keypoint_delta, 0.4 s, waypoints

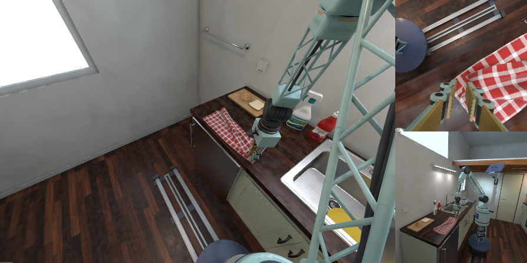R 314 709 446, 0 100 1, 1 -1 100, 23. Base. Head 19 48. Camera 907, 0 75 66, 100 0 0

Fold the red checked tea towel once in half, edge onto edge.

R497467487499500493501501502 B500500500
